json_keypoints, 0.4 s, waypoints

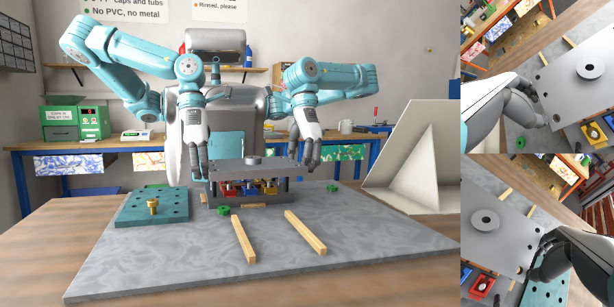R 469 -78 991, -29 12 -95, 94 -16 -31, 38, tips 12 20 124, 23 73 125, 6 73 125. L 473 153 992, -29 -12 -95, -94 -15 31, 38, tips 13 -20 125, 23 -73 126, 7 -73 126. Base. Camera 1033 -118 1136, -96 18 -19, 18 98 0
{"right": {"points": [504.4, -92.7, 1105.0, 442.3, -73.7, 1000.0, 496.7, -83.1, 982.2], "thumb": [12.3, 20.2, 124.2], "index": [22.6, 73.5, 125.5], "middle": [6.4, 73.1, 125.4]}, "left": {"points": [507.6, 167.0, 1106.1, 445.4, 148.4, 1001.0, 500.3, 157.5, 983.2], "thumb": [12.9, -19.8, 124.6], "index": [23.0, -73.2, 125.6], "middle": [6.7, -73.2, 125.6]}, "base": [0.0, 0.0, 0.000]}

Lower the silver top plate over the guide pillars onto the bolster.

{"right": {"points": [443.3, -83.6, 1108.8, 381.0, -63.4, 1004.1, 436.0, -71.0, 986.1], "thumb": [27.6, 16.6, 124.2], "index": [27.9, 68.8, 125.0]}, "left": {"points": [447.3, 157.8, 1107.6, 384.3, 138.3, 1003.2, 439.4, 145.3, 985.0], "thumb": [27.4, -17.3, 124.4], "index": [28.9, -68.3, 124.6], "middle": [6.8, -73.3, 125.1]}, "base": [0.3, -0.1, 0.000]}
